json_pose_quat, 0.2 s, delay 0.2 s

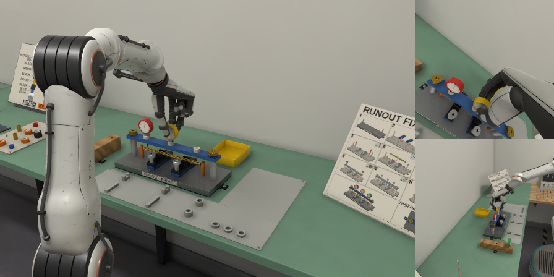R 661 199 141, 1 -2 -100, 100 3 1, 26, tips 21 43 177, 34 90 178, 10 90 178, -14 59 82, -31 59 75. Base. Camera -307 -487 651, 79 45 -42, 49 -87 0
{"arm": {"position": [0.661, 0.199, 0.141], "rotation": [0.010, 0.697, 0.717, -0.003], "gripper": 0.026, "thumb": [0.021, 0.043, 0.177], "index": [0.034, 0.090, 0.178], "middle": [0.010, 0.090, 0.178], "ring": [-0.014, 0.059, 0.082], "little": [-0.031, 0.059, 0.075]}, "base": [0.000, 0.000, 0.000]}

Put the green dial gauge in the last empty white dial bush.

{"arm": {"position": [0.662, 0.199, 0.154], "gripper": 0.027, "index": [0.034, 0.091, 0.178], "middle": [0.009, 0.091, 0.178], "ring": [-0.014, 0.058, 0.090], "little": [-0.030, 0.056, 0.082]}}
